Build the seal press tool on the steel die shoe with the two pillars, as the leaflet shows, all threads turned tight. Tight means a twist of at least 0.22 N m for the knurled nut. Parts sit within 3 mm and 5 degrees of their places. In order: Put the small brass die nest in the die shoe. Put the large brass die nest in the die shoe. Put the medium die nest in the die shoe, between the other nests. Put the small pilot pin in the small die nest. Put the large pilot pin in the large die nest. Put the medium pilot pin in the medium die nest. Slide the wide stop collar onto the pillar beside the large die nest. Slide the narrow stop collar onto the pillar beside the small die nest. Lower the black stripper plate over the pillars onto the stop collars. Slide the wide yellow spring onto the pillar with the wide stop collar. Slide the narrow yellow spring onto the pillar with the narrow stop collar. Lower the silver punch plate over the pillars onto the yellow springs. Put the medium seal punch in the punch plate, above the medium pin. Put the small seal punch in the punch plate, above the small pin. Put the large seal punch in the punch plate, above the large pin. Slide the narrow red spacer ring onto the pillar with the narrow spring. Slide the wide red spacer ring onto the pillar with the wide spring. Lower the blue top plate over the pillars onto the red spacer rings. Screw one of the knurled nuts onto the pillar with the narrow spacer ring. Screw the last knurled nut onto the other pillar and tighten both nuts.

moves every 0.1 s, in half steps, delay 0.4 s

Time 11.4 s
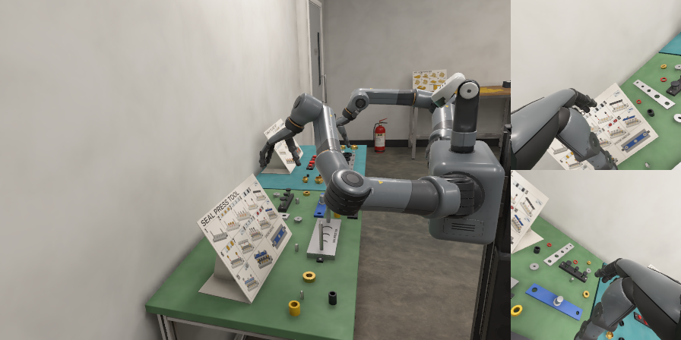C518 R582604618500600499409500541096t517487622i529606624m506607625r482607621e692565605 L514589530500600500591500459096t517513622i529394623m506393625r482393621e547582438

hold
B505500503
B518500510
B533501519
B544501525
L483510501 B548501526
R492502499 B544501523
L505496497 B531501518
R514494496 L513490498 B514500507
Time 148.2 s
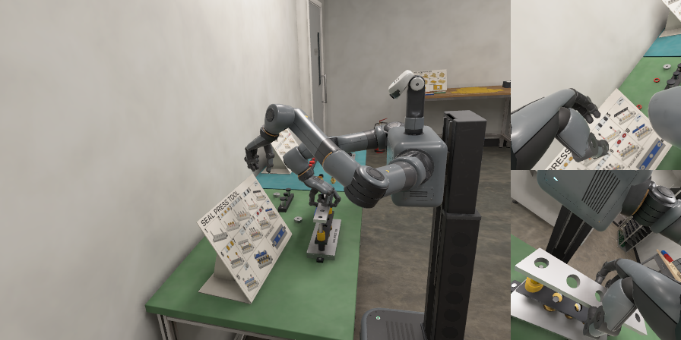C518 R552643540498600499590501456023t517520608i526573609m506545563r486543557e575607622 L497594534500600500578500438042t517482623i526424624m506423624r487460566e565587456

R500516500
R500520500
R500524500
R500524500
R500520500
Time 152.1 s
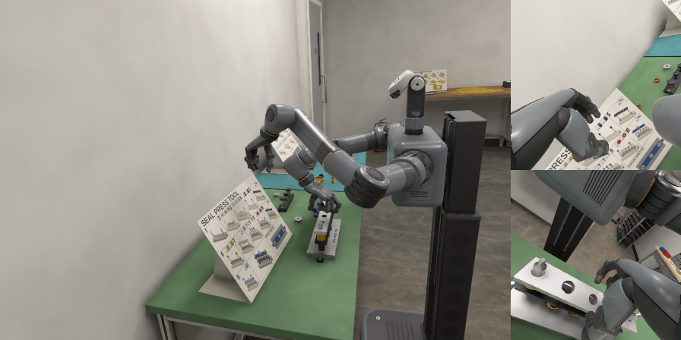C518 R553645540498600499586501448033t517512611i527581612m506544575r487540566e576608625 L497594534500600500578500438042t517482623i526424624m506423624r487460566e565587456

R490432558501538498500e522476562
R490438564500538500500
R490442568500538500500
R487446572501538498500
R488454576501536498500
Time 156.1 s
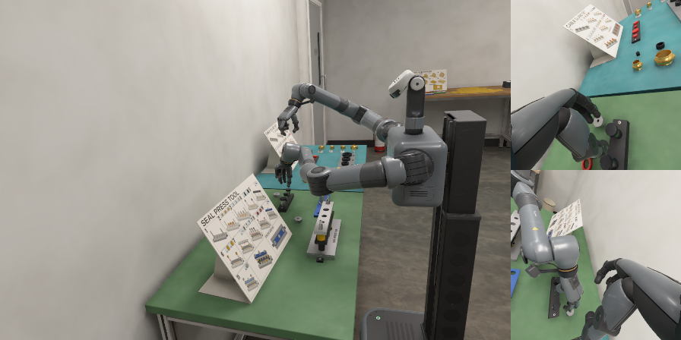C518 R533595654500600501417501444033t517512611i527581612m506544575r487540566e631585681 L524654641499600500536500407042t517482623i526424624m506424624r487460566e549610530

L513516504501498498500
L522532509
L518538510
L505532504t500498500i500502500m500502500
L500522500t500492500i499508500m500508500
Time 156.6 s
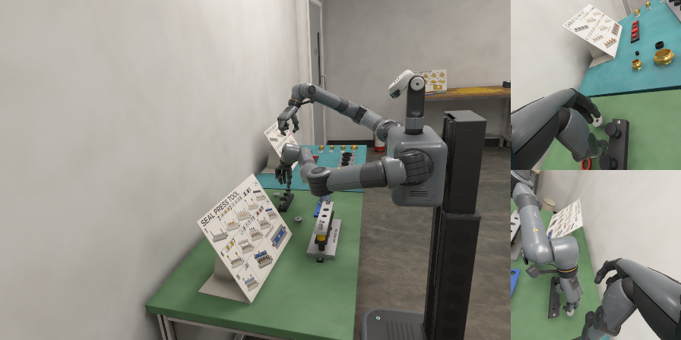C518 R533595654500600501417501444033t517512611i527581612m506544575r487540566e631585681 L525655642499600500537500407042t517482623i526424624m506424624r487460566e549611530

L501512498t500489500i499511500m500511500
L501504498t500489500i499511500m500510500
Lt500497500i500501500m500501500
Lt501489497i500504499m500505498r500500498
Lt503478492i499510496m500510495r500500497
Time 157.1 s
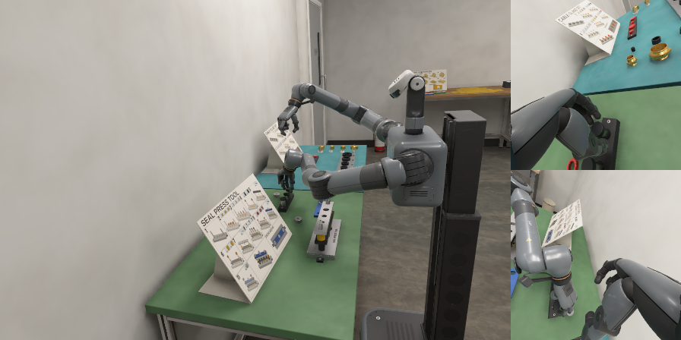C518 R533595654500600501417501444033t517512611i527581612m506544575r487540566e631585681 L527663643500600500537500407028t517476623i526431625m506431624r487460566e550615531

Lt503474490i499514495m500514494r500500497
Lt502476491r500500497
Lt502476491i499514496m500514495r500500497
Lr500500497
Lr500500497
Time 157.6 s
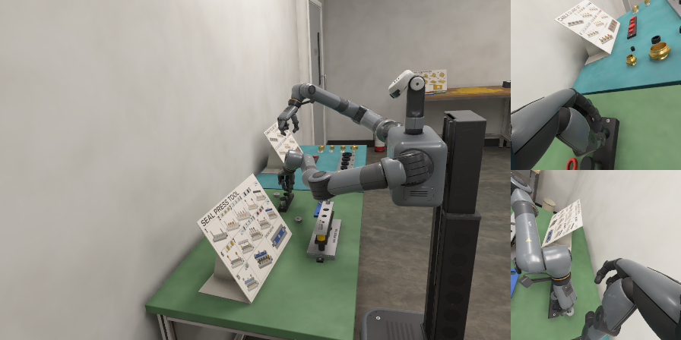C518 R533595654500600501417501444033t517512611i527581612m506544575r487540566e631585681 L527663643500600500537500407018t517469622i525435624m506435624r487460564e550615531

hold
Lt503476491i499513496r500499498
Lt503477492i499512496r500499498
Lt503478492m500513495
Lm500512495r500499499
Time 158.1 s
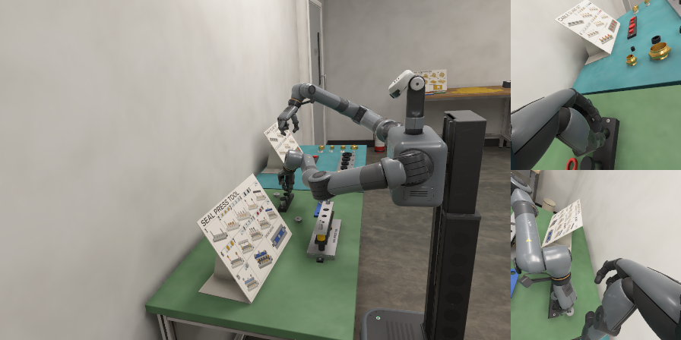C518 R533595654500600501417501444033t517512611i527581612m506544575r487540566e631585681 L527663643500600500537500407018t516470623i525435624m506435624r487459559e550615531

Lt503479493i499511497
Lr500499499
hold
L500498500t502480493m500511495
Rt500499501i500501502m500500501
Rt500496506i500507508m500501512
Rt500487510i501516511m500510531
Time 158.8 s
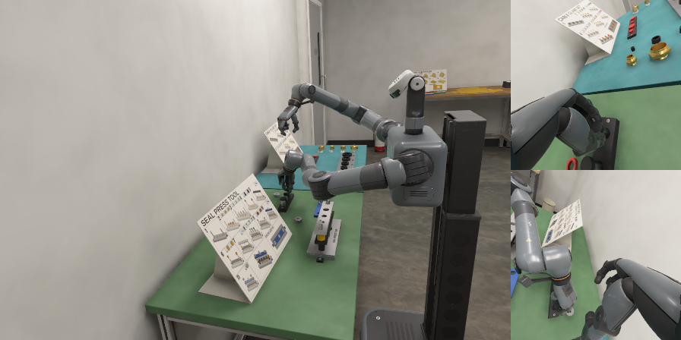C518 R533595654500600501417501444033t517512611i527581612m506544575r487540566e631585681 L527663643500600500537500407018t517470623i525435624m506435624r486458557e550615531

Rt500480509i502520508m500538545
Rt500482505i501515503m500559535
Rm500544517
Ri500503500m500525501
Rt500497500m500511499
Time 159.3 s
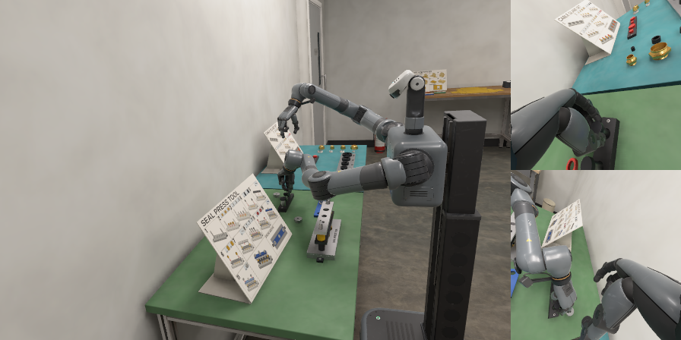C518 R533595654500600501417501444061t517499621i528598624m506555609r487540566e631585681 L527663643500600500537500407018t517470623i525435624m506435624r486458556e550615531

Rm500507499
L501498498
L501490498
L501474498
L503454499500504500500
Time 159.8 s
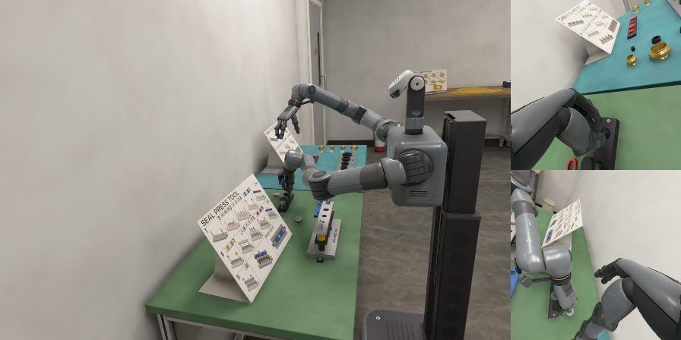C518 R533595654500600501417501444096t517487622i529605624m506606625r487540566e631585681 L527663643500600500537500407018t517470623i525435624m506435624r486458556e550615531

L503438497498508499500e491462495
L504426482498514499500
L508418463500522500500
L513420441500530500500
L519430422500532500500
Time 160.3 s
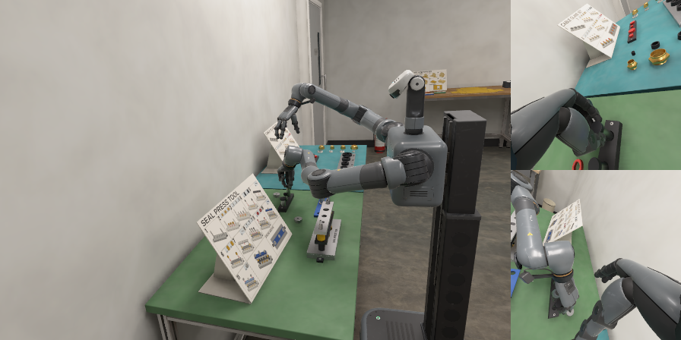C518 R533595654500600501417501444096t517487622i529605624m506607625r487540566e631586681 L527654642500600500534500406018t517470623i525435624m506435624r486458556e549610530

L523444409500532500500
L523454402498532499500
L525460399499532497500
L525468397499534497500
L525474397498534499500e508498418
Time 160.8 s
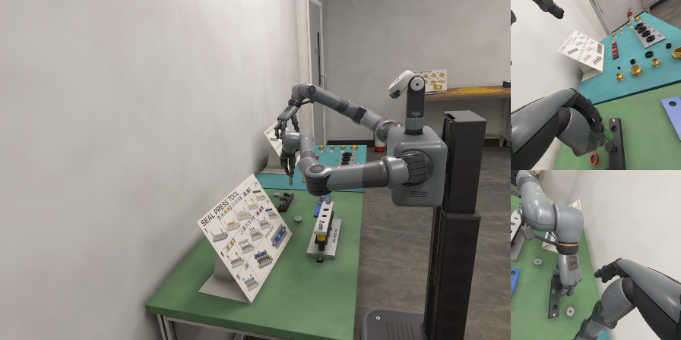C518 R533595654500600501417500444096t517487622i529605624m506607625r487540566e631586681 L531635626499600500510501400018t517470623i525435624m506435624r486458556e544604514

L526478395498532499500e513492414
L526484395499532497500
L526488393497532497500
L525490392497532497500
L525492392499534497500t502481494m500511496
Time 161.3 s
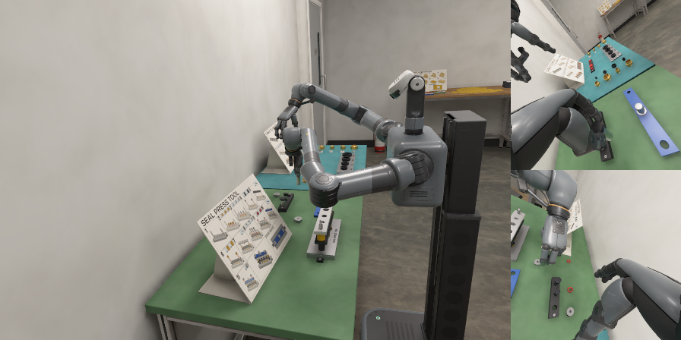C518 R533595654500600501417500444096t517487622i529605624m506607625r487540566e631585681 L538626599499600501480500402018t517470623i525435624m506435624r486458556e545604491

L526496393499534497500
L526500393498532499500
L526506393498532499500
L526510395499532497500e551492433
Re502498501 L523514404497530497500e549486440
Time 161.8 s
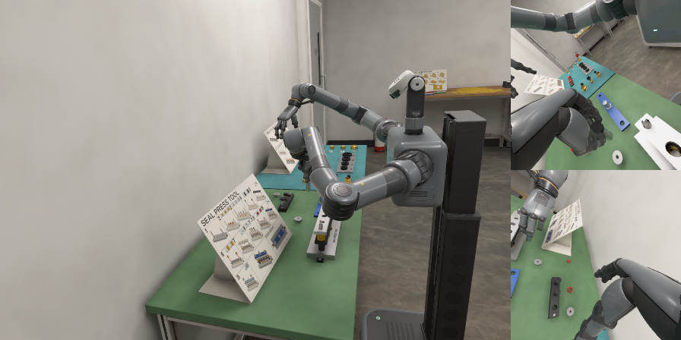C518 R533595654500600501417500444096t517487622i529605624m506607625r487540566e631586681 L545624570500600501451501413018t517470623i525436624m506435624r486458556e554605470

L520520418496526499500t502481494i499509497m500510496
L515524442498520499500
L509526467499514497500
L502522486
L500518494498502499500
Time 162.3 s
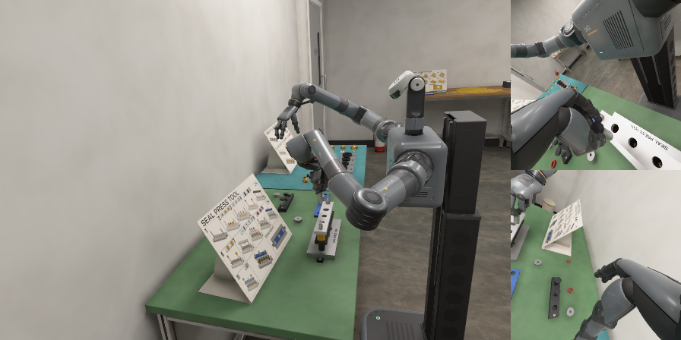C518 R533594654500600501417500444096t517487622i529605624m506607625r487540566e631585681 L551627544500600501429500429018t517470623i525436624m506436624r486458556e567602452

L501510496
hold
hold
L500500500
hold
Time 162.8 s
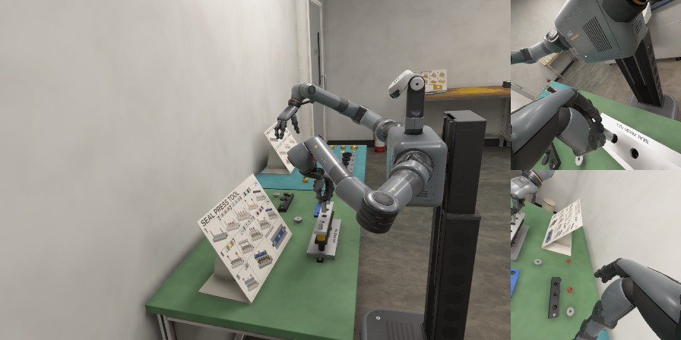C518 R533595654500600501417501444096t517487622i529605624m506607625r487540566e631585681 L552632539500600500425500434018t517470623i525436624m506435624r486458556e571603449

hold
hold
L501506498
L499512497
L499514497
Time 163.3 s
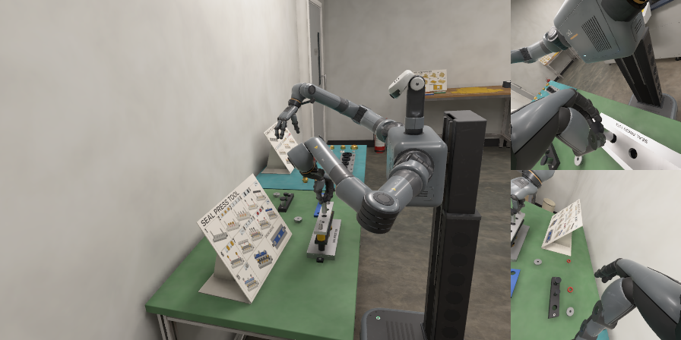C518 R533595654500600501417501444096t517487622i529605624m506607625r487540566e631585681 L552632539500600500425500434018t517470623i525436624m506435624r486458556e571603449

L498510499
L500510500
L500508500
hold
L500500500
hold
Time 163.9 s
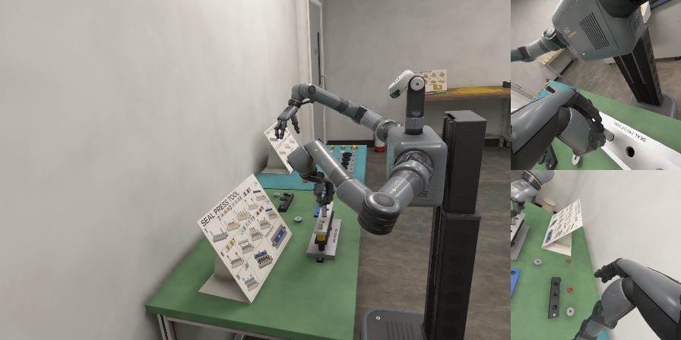C518 R533595654500600501417501444096t517487622i529605624m506607625r487540566e631585681 L552635539500600500425500434018t517470623i525436624m506435624r486458556e571604449

hold
L502514501
L502530501
L500536500
L501536498
L500530500
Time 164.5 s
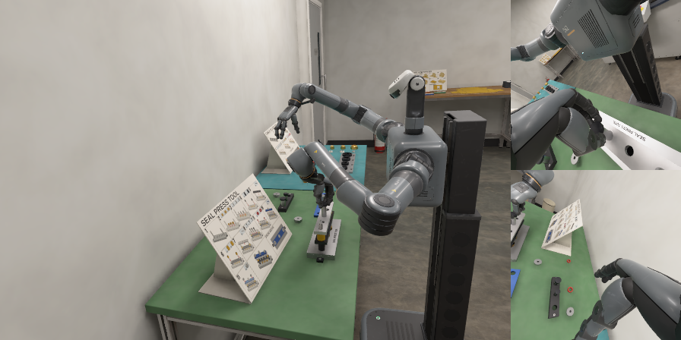C518 R533595654500600501417501444096t517487622i529605624m506607625r487540566e631585681 L552638539500600500425500434018t517470623i525436624m506435624r486458556e571605449

L502520501
L502510501
hold
hold
R494506485500504500500t500509502i499494501m500495500 L500502500t501490497i500505498m500505498
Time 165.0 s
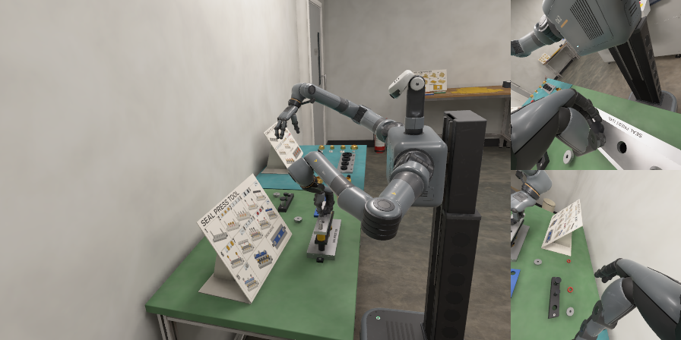C518 R533595654500600501417501444096t517487622i529605624m506607625r487540566e631585681 L552646539500600500425500434018t517470623i525436624m506435624r486458556e573608448

R486516472500510500500t500515502i499489501m500489500 Lt500499500i500500501m500501500
R483534463500514500500i499490500m500488500 Lt500501500i500499500m500499500
R479552460500516500500i499493499m500488500 Lt500502500i500498500m500499500
R478568457500518500500t500504500i499492499m500488500 Lt500502500i500497500m500498500
R479580455500522500500i499489500m500488500 L498500499t500503500i500497500m500497500
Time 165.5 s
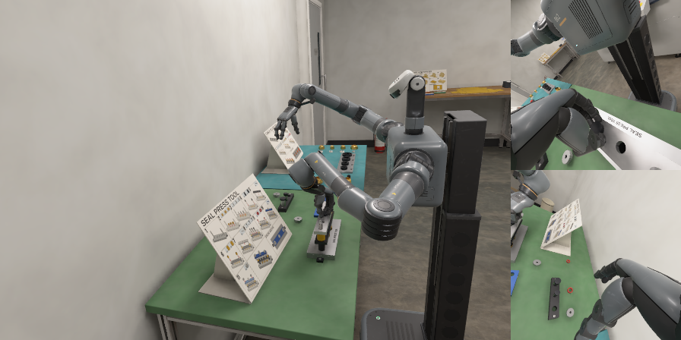C518 R532596651500600501416501446089t517494623i528598626m506601625r487540566e630586681 L552647539500600500425500434019t517471623i525435624m506435625r486458556e573608448

R482588458499522502500t500503498i499489500m500488500 L498486499t500508500i501492500m500493500r500501504
R484590465499522502500t500508500i499489500m500489500 L498468499503496499500t500508500r500502506
R487592470498522499500t500512500i500495500m500495500e494522500 L497454501501488498500t500504500i500496500r500502507e502472494
R490594474498522499500t500511500i500495500m500496500e494528500 L495446503500480500500m500499500r500501505
R492594480499522502500t500499500i500498500m500499500e496534501 L483436507500472500500r500500504
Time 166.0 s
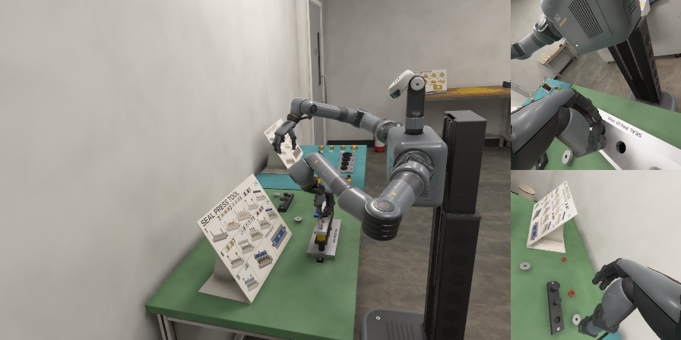C518 R527615640500600501407501463061t517504624i527582625m506582625r487540566e629591681 L552646539500600500425500434029t516476623i526431624m506430625r487458557e572608449

R494592485499522502500t500505499i499494499m500494499r500500499 L472432510500468500500
R497584491500520500500t500501500i500499500m500499500r500500501 L461430517500466500500
R497572495500516500500t500505500r500500501 L451434520500464500500r500500501
R499552497502510501500t500507499i500498499m500498499r500500499 L442442523500464500500
R500534500501506503500t500503500i500501500m500501500r500499500 L437450526500464500500
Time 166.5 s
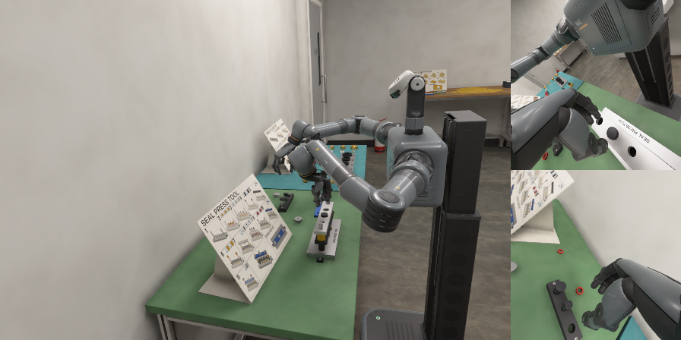C518 R524640633501600500401500483043t517514624i526573625m506574624r487540566e627600681 L548630540500600500440501420037t516480623i526427624m506427625r487460566e573600447

R500522500r500499500 L434454529500464500500
R500512500500502500500r500500501 L432460528502464501500
R500506500t500499500 L427466529502464501500
R500502500 L425474530499464502500
L424480532499464502500
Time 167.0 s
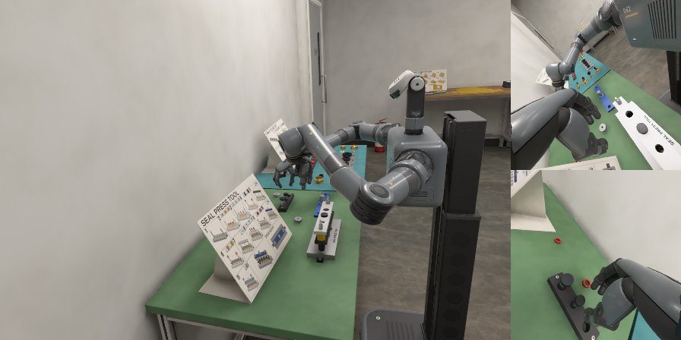C518 R524653633500600500400500492037t517520623i526573625m506573624r487540567e627606681 L533615546501600500470500405037t516480623i526427624m506427625r487460567e565598454

L425486530499464502500
L433496526501468503500
L444504524501474503500e484492524
L464514514499482502500e492494512
L484520505499488502500e500504500
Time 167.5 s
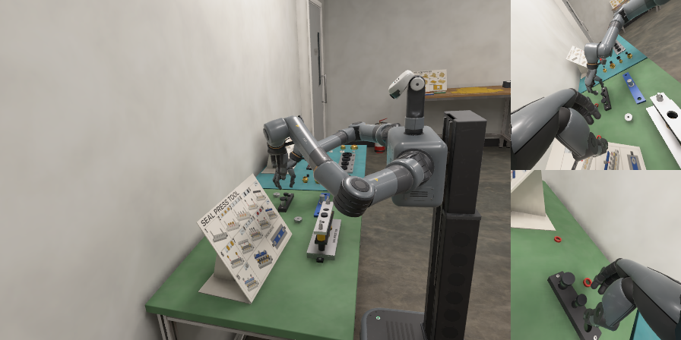C518 R523654633500600500400500493038t517519623i526574625m506574624r487540567e627607681 L513608555501600500503500400037t516480623i526427624m506427625r487460567e557596464

L495520503
L497512501
hold
L500502500
hold
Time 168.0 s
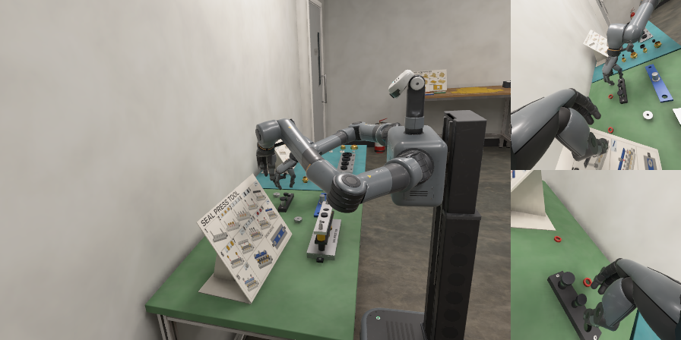C518 R524654633500600500400500493038t517519623i526574625m506574624r487540567e627607681 L504611558500600500519500402037t516480623i526427624m506427625r487460567e555596467

hold
R499518489
R499534479
R499538483
R500530494t500503500i500497500m500497500
R501522498t500508500i499491500m500492500
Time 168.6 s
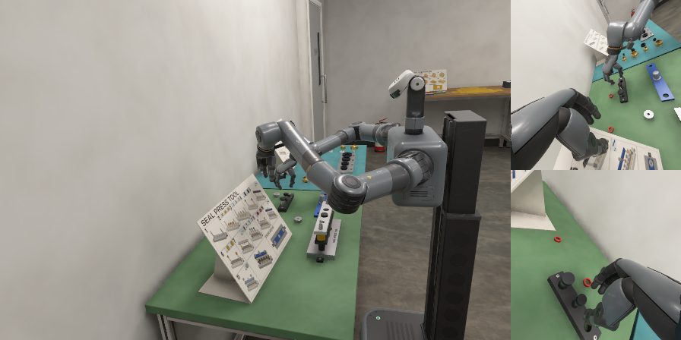C518 R523655632500600500400500493038t517519623i526574625m506574624r487540567e626607680 L504612558500600500519500402037t516480623i526427624m506427625r487460567e555596467

R500510500t500512500i499488500m500488500
R502504501t500511500i499494500m500490500
Rt500503500i499495500m500495500
R500500500t500502499i500496499m500498499
Rt501513496i499491497m500493497r500500497
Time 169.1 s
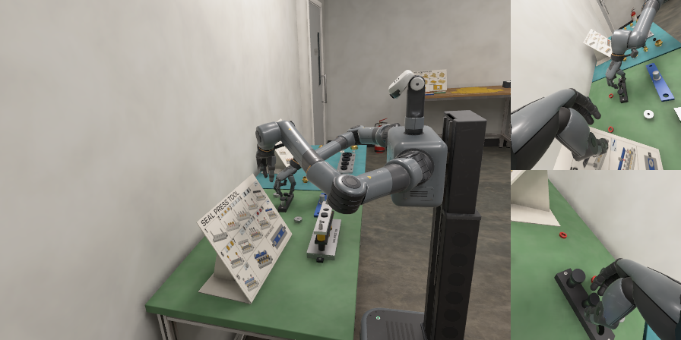C518 R523662630500600500400500493023t517526624i525566625m506566625r487540567e625611679 L504612558500600500519500402037t516480623i526427624m506427625r487460567e555596467

Rt503525491i499487495m500489495
Rt502520494i499491497m500492497r500500497
Ri499490497m500492497r500500497
Rr500500497
Rt502517494r500500497
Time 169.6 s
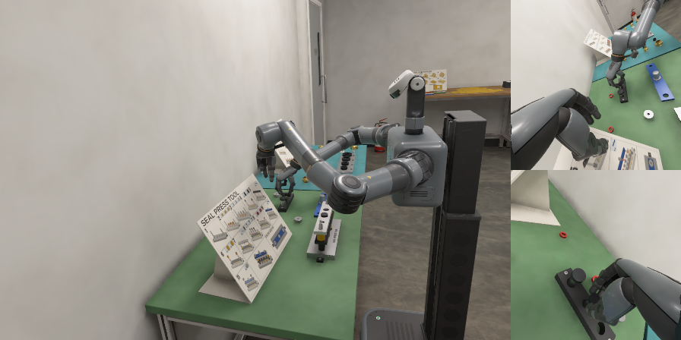C518 R523663630500600500400500493014t516531623i525561624m506561624r487540565e625611679 L504612558500600500519500402037t516480623i526427624m506427625r487460567e555596467

Rt502516495i499490497m500492497r500500497
R500496500t502514495i499491497m500493497
R500484500t502514496r500501497
R500466500500498500500t502513496
R501446498t502514496
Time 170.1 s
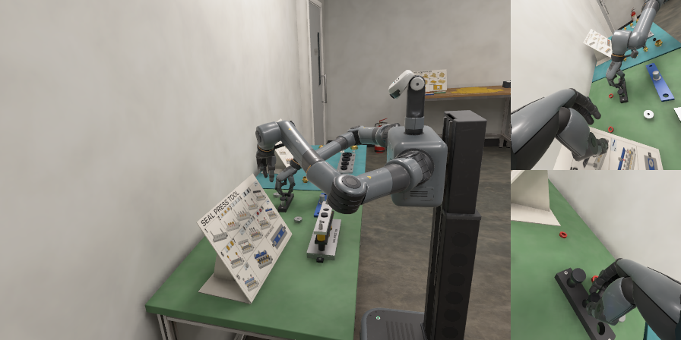C518 R523663630500600500400500493014t516531623i525562625m506562624r487540560e625611679 L504612558500600500519500402037t516480623i526427624m506427625r487460567e555596467

R502432492500498500500t502515495r500501499
R509424473500494500500t502518495i499490497m500492497
R512418456500494500500t502520493i499489496m500491496r500501499e482468496
R517426434500492500500t502521493i499488496m500490496e475468494
R520436418500492500500e466478489
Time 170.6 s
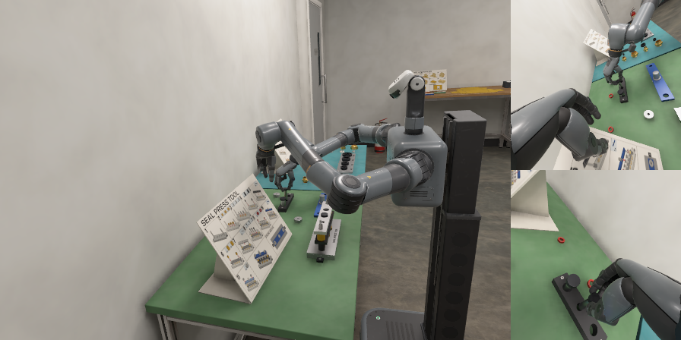C518 R523652629500600500400500491014t517531623i525562625m506561624r487541557e625607680 L504612558500600500519500402037t516480623i526427624m506427625r487460567e555596467

R523450409501492498500t503520493
R523456404498492499500t503519493i499489496m500491496
R527466399498492499500
R527470397500492500500t502518494i499489497
R527476399500492500500
